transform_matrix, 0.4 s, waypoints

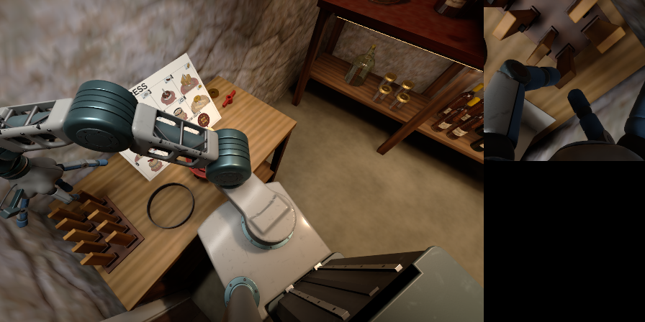R 439 468 160, -1 0 -100, 95 31 -1, 21, tips 0 -20 157, 124 0 137, 0 20 157, -123 0 138. Base. Camera -5 131 739, 40 -25 -88, -52 -85 0
matrix: -0.312 0.950 -0.012 0.439 0.950 0.312 0.001 0.468 0.004 -0.011 -1.000 0.160; gripper: 0.021; thumb: 0.000 -0.020 0.157; index: 0.124 0.000 0.137; middle: 0.000 0.020 0.157; ring: -0.123 0.000 0.138
base: 0.000 0.000 0.000

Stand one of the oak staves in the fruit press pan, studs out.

matrix: -0.342 0.940 0.001 0.440 0.940 0.342 -0.001 0.469 -0.001 0.001 -1.000 0.134; middle: 0.000 0.020 0.158; ring: -0.124 0.000 0.137
